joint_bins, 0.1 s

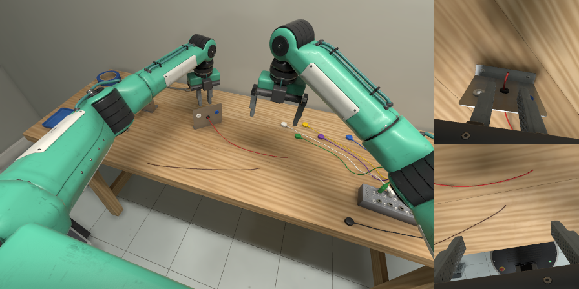R joints 74 3 -59 74 64 -113 61, 644 38 1021, 0 0 -100, 0 -100 0, 110. L joints 73 25 -62 48 65 -94 59, 790 309 907, 0 0 -100, 66 -75 0, 28. Torso joints 639. Camera 132 28 1430, 64 22 -73, 33 -94 0

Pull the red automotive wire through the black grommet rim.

128 128 128 128 128 128 128 255 125 127 128 125 126 132 126 66 128
